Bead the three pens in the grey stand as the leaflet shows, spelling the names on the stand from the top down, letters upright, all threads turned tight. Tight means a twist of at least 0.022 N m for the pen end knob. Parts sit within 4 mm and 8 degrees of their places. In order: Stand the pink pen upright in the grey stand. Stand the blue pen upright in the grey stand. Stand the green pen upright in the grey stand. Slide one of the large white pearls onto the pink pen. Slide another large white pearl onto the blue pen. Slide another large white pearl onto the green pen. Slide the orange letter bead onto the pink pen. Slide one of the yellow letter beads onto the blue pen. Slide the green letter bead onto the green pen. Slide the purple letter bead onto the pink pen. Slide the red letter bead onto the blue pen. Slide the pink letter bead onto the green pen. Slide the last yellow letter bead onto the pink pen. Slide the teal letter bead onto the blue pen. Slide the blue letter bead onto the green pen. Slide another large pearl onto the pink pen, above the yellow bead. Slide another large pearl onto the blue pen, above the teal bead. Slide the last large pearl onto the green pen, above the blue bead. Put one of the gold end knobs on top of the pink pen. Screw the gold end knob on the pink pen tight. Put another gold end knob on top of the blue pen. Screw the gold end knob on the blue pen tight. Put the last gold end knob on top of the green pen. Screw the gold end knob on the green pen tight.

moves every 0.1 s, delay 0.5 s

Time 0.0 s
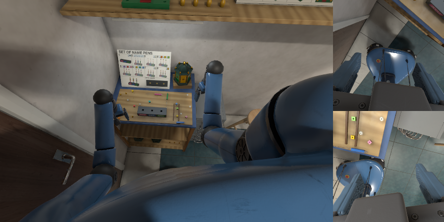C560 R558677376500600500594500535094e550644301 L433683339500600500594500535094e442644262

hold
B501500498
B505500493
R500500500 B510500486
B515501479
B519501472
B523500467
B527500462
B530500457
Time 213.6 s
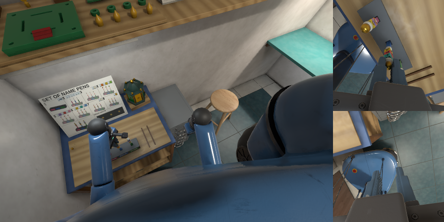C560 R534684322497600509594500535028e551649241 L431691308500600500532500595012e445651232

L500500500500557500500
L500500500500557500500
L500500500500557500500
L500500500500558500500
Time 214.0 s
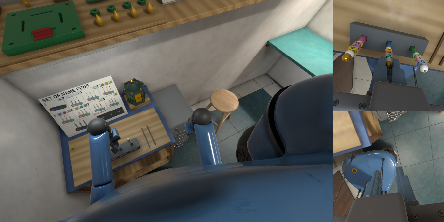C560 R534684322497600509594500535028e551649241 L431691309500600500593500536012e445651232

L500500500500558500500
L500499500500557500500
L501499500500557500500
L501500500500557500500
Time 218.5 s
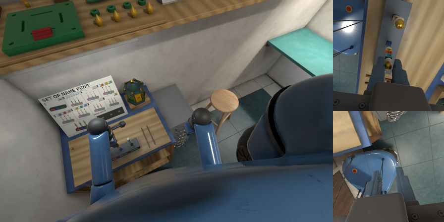C560 R534684322497600509594500535028e551649241 L431691309500600500446500584017e445651232

L500500500500503500496
L500500500500517500500
L500500500500534500500
L500500500500546500500
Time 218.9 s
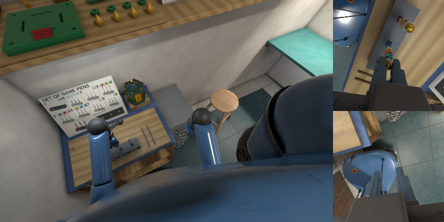C560 R534684322497600509594500535028e551649241 L431691309500600499435500576012e445651233

L500500500500554500500
L500500500500557500500
L500500500500558500500
L500500500500558500500
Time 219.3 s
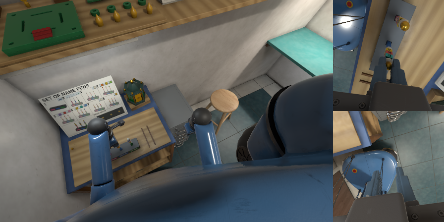C560 R534684322497600509594500535028e551649241 L431691309500600500449500586012e445651233

L500500500500558500500
L500499500500557500500
L500499500500557500500
L500500500500558500500
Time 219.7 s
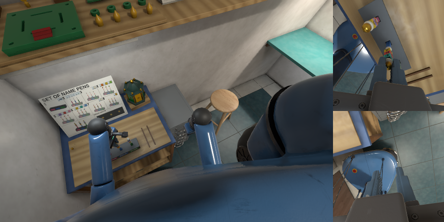C560 R534684322497600509594500535028e551649241 L431691309500600500528500596012e445651232

L500500500500558500500
L501500500500558500500
L501500500500558500500
L500500500500558500500
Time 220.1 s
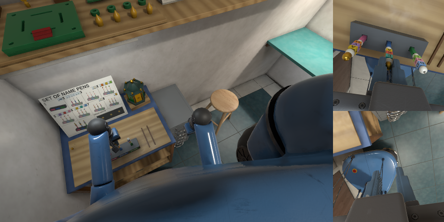C560 R534684322497600509594500535028e551649241 L431691309500600500592500540012e445651232

L500500500500558500500
L500499500500558500500
L500499500500558500500
L500499500500558500500
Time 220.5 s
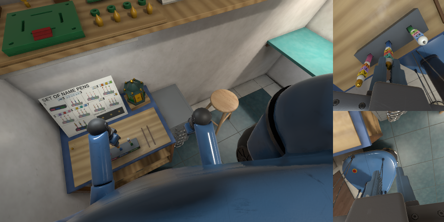C560 R534684322497600509594500535028e551649241 L431691309500600500589500454012e445651232

L500499500500558500500
L500499500500558500500
L500499500500557500500
L500500499500551500500
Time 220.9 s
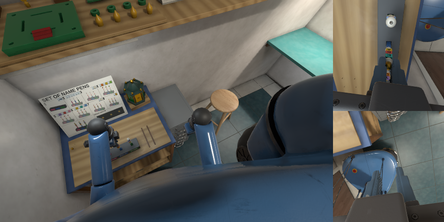C560 R534684322497600509594500535028e551649241 L431691309500600500521500402012e445651232

L500500499500541499500
L501500500500524499500
hold
L500500500
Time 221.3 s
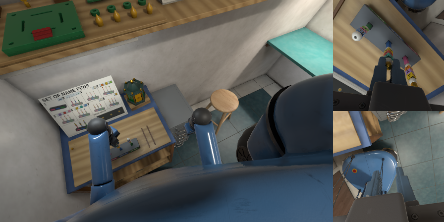C560 R534684322497600509594500535028e551649241 L431691309500600499438500421012e445651233

hold
L500499500500501500516
hold
hold
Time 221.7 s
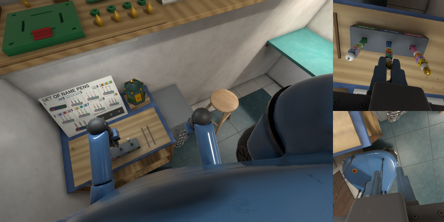C560 R534684322497600509594500535028e551649241 L431691309501600499408500460012e445651233

hold
hold
hold
hold
hold
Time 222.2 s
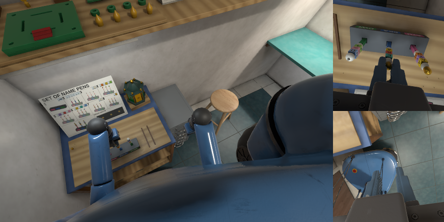C560 R534684322497600509594500535028e551649241 L431691309501600499408500461012e445651233

L498491500500497500500
L494483500500493500500
L483485500500482500500
L473491501500470500500
L468495502500464500500
L467497501500463501500
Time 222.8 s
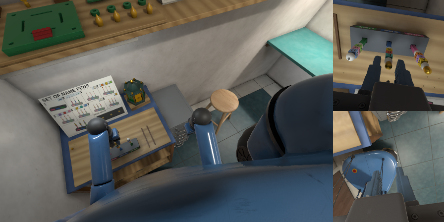C560 R534684322497600509594500535028e551649241 L431691309501600499408500461028e445651233

L466497501500462501500
L467497502500463500500
L467497501500463500500
L467497501500463501500
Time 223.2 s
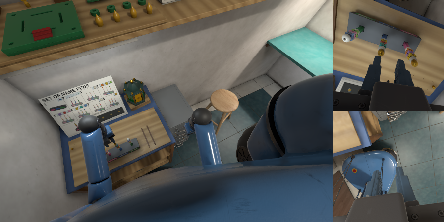C560 R534684322497600509594500535028e551649241 L424685309501600500422501437028e443651236

L467498501500463501500
L467498501500463500500
L466500502500462500500
L467504501499462500500
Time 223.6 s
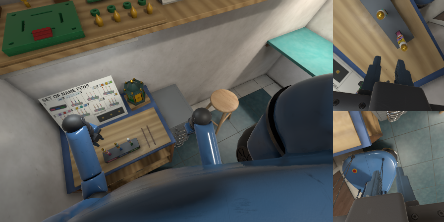C560 R534684322497600509594500535028e551649241 L409684310501600500468501405028e440650240

L467509501499463501500
L467514502500463501500
L467522501500463500500
L467528501500463500500
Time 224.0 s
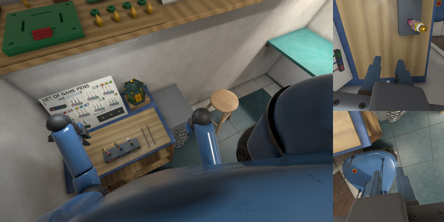C560 R534684322497600509594500535028e551649241 L394683310501600501525501403028e434649245

L467533501500463501500
L467535501500463501500
L467536501500462501500
L467535502501463501500
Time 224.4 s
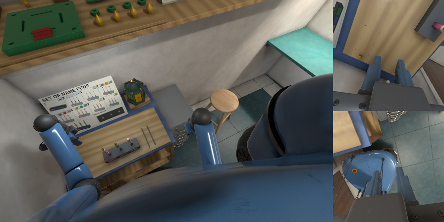C560 R534684322497600509594500535028e551649241 L380687311500600500574500433028e427647250

L469535502501465501500
L472533501500468501500
L482526501500479501500
L492519501501491501500
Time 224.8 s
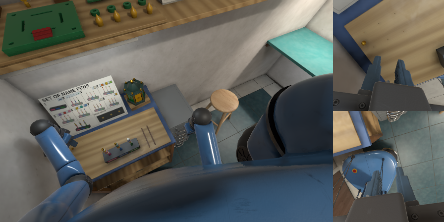C560 R534684322497600509594500535028e551649241 L365701311501600500599499483028e420644254

L498510500
L500502500500500500500
L501500500500500500500
hold
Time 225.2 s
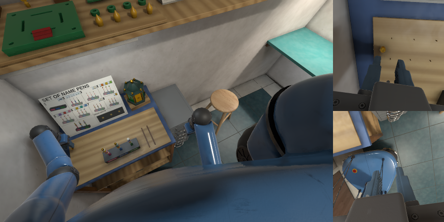C560 R534684322497600509594500535028e551649241 L351717312500600500593500536028e408636261

L500501500
L500507500
L500512500
L500512501
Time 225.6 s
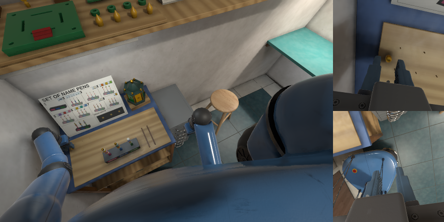C560 R534684322497600509594500535028e551649241 L349722312500600500590500544028e405633263

L499510501500500500482
L500506500
L500502499
hold
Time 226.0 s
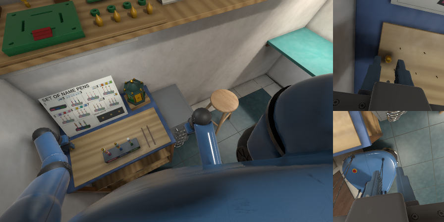C560 R534684322497600509594500535028e551649241 L349724312500600500590500544028e404633263

L500500500500500500497
hold
L500499500500500500497
L500500500500500500497
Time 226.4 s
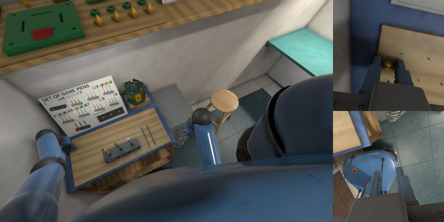C560 R534684322497600509594500535028e551649241 L349728312500600500590500544021e401629266

L500500500500500500497
hold
L500498500
L501490500500499500500
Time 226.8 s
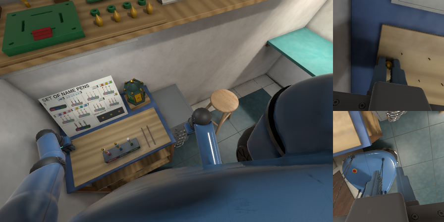C560 R534684322497600509594500535028e551649241 L349728312500600500590500544012e401629267

L505481501500496500500
L521477503500485500500
L537477506500473500500
L547479507500466500500
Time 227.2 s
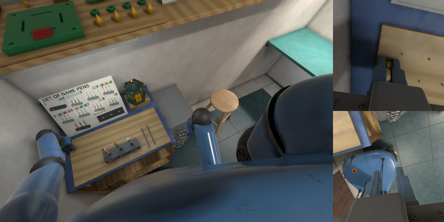C560 R534684322497600509594500535028e551649241 L349728312500600500590500544012e401629266

L551480508500463500500
L553481508500461499500
L552482509500460499500
L552482509500460499500
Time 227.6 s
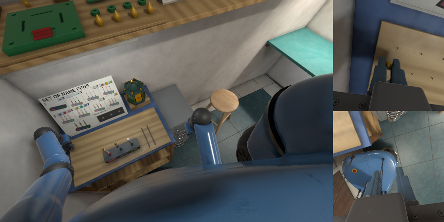C560 R535684322497600509594500535028e552649241 L353721313500600500585500553012e408636261

L552481508500461499500
L552480508500461499500
L552480509500461499500
L553481509500460499500
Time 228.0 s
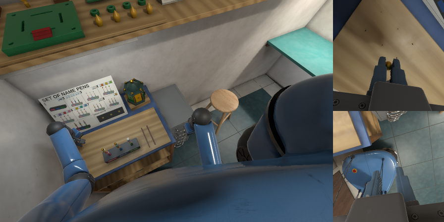C560 R534684322497600509594500535028e551649241 L374712316499600500545500589012e424645254

L552481509499460499500
L552481508499461499500
L552481509500461500500
L552481507500461500500
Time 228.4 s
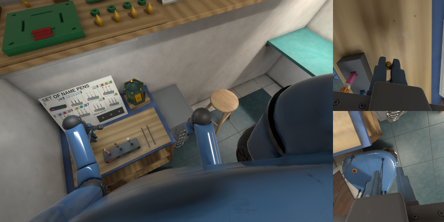C560 R534684322497600509594500535028e551649241 L396704320499600500487500599012e434648249

L551482504500463499500
L543486493500473499500
L532492481500484499500
L521497477500492499500
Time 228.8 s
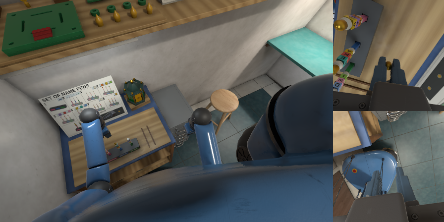C560 R534684322497600509594500535028e551649241 L419695324499600499434500575012e440649248

L513499480
L506500488
L502500496
hold
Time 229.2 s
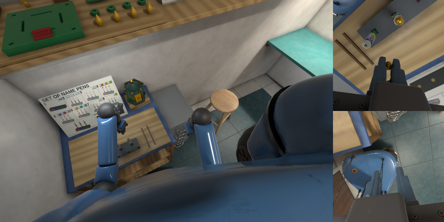C560 R534684322497600509594500535028e551649241 L440688324499600500406500533012e444649247

hold
hold
hold
L500504500
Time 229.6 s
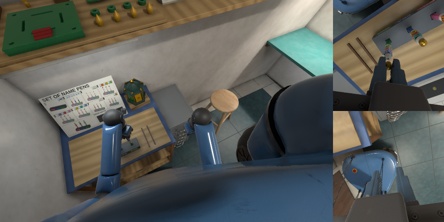C560 R534684322497600509594500535028e551649242 L446687316500600500403500526012e446651240

L500508500
L500508500
L500506500
L500505500
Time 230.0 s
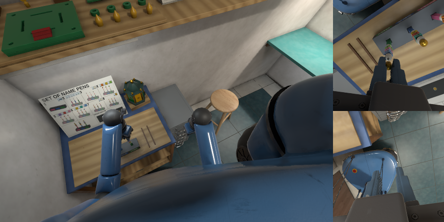C560 R534684322497600509594500535028e551649241 L446687316500600499404500526012e446651240

L500505500
hold
hold
hold
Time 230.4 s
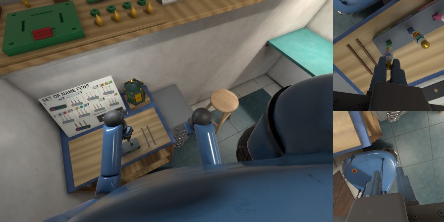C560 R534684322497600509594500535028e551649241 L446689316500600499404500526012e446651239

L500501499500517500500
L500501499500535500500
L500501499500547500500
L500501499500554500500
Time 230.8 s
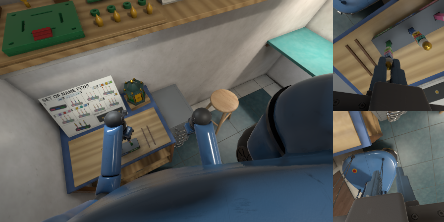C560 R534684322497600509594500535028e551649241 L446691317500600500404500526012e446651239

L500501500500557500500
L500501500500558500500
L500501500500557500500
L500501500500557500500
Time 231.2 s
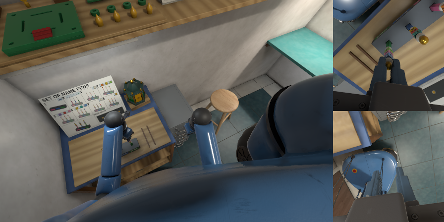C560 R534684322497600509594500535028e551649241 L446691316500600500413500550012e446651239

L500501500500558500500
L500501500500558500500
L500501500500558500500
L500501500500558500500
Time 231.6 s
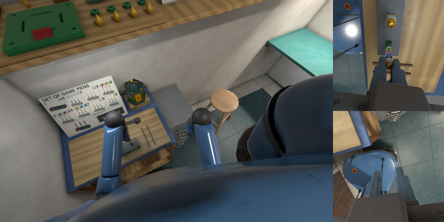C560 R534684322497600509594500535028e551649241 L446691316500600500479500598012e446651239

L500501500500557500500
L500501500500557500500
L500501500500558500500
L500501500500558500500
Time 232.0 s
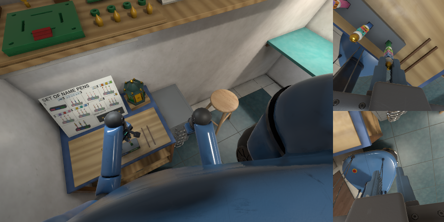C560 R534684322497600509594500535028e551649241 L446691316500600500560500580012e446651239

L500501500500558500500
L500501500500557500500
L500501500500557500500
L500501500500558500500
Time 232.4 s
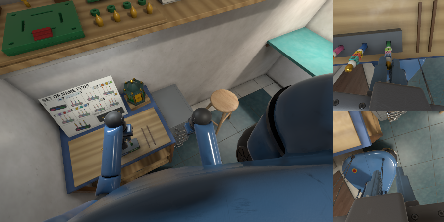C560 R534684322497600509594500535028e551649241 L446691316500600500600500506012e446651239

L500501500500558500500
L500501500500558500500
L500501500500558500500
L500501500500558500500
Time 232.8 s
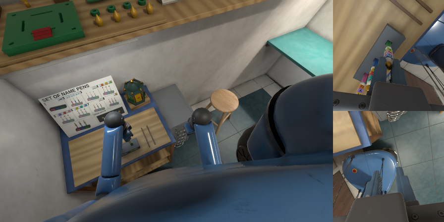C560 R534684322497600509594500535028e551649241 L446691316500600500569500427012e446651239

L500501500500557500500
L500501499500556500500
L500501499500551499500
L500501500500542499505
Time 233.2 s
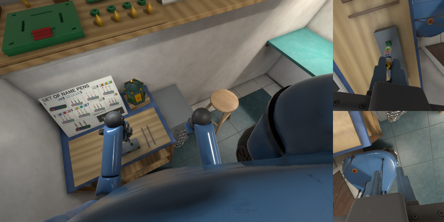C560 R534684322497600509594500535028e551649241 L446691316500600500489500401012e446651239

L500501500500524500500
L500501500500508500500
hold
hold
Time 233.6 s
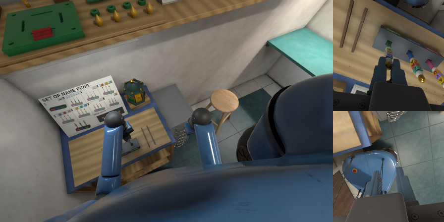C560 R534684322497600509594500535028e551649241 L446691316500600500418500443012e446651239

hold
hold
hold
L500499500500483500500
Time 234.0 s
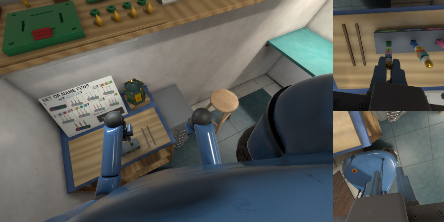C560 R534684322497600509594500535028e551649241 L446691316500600500402500479012e446651239

L500499500500465500500
L500500500500453500500
L500500500500447500500
L500500500500444500500
L500500500500442500500
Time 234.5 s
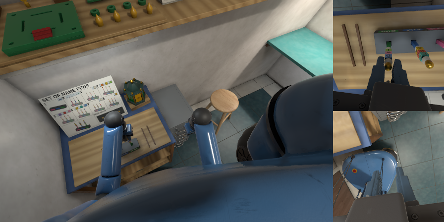C560 R534684322497600509594500535028e551649241 L446691316501600500402500479017e446651239

L500500500500442500500
L500499500500443500500
L500499500500443500500
L500500500499443500500
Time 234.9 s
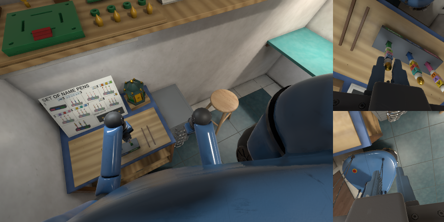C560 R534684322497600509594500535028e551649241 L446691316501600500436500424017e446651238

L500500500499442500500
L500500500500443500500
L500500500500443500500
L500500500500442500500
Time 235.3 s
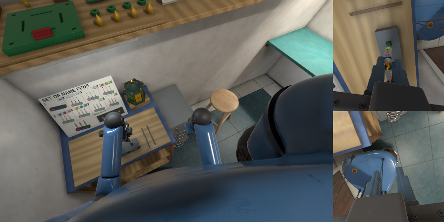C560 R534684322497600509594500535028e551649241 L446691316500600501518501402017e446651238

L500499500500443500500
L500499500500443500500
L500500500500443500500
L500500500500442500500
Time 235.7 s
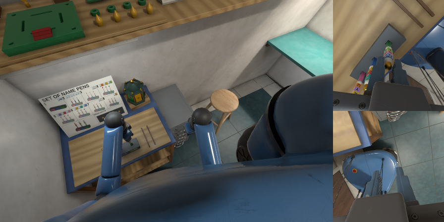C560 R534684322497600509594500535028e551649241 L446691316500600500587500450017e446651238

L500500500500442500500
L500500500500443500500
L500500499500443500500
L500500499500442500500
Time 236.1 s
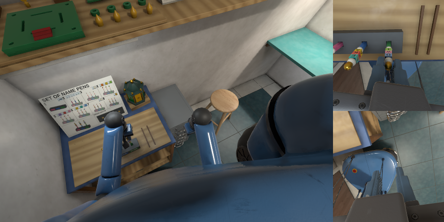C560 R534684322497600509594500535028e551649241 L446691316500600500594500534017e446651238

L500500500500443500500
L500500500500443500500
L500499500500442500500
L500499500500444500500
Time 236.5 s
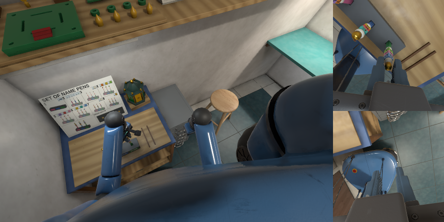C560 R534684322497600509594500535028e551649241 L446691316499600500534501594017e446651239

L500500500500450500500
L500500499500459500492
L500500499500476500500
hold
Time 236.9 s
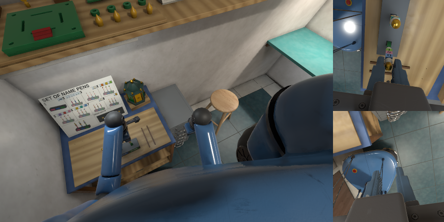C560 R534684322497600509594500535028e551649241 L446691316500600499449501586017e446651239

hold
L500500500500503500500
L500500500500517500500
L500500500500533500500
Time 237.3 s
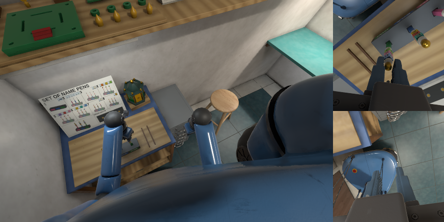C560 R534684322497600509594500535028e551649241 L446691316500600499404501528017e446651239

L500500500500546500500
L500500500500554500500
L500500500500557500500
L500500500500557500500
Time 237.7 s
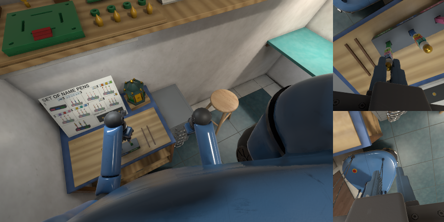C560 R534684322497600509594500535028e551649241 L446691316500600499403501523012e446651239

L500500500500557500500
L501500500500558500500
L501500500500557500500
L500500500500557500500
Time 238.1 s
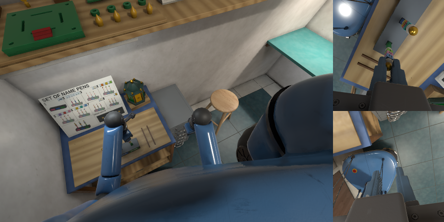C560 R534684322497600509594500535028e551649241 L446691316500600499436501577012e446651239

L500500500500558500500
L500500500500558500500
L500500500500557500500
L500500500500557500500
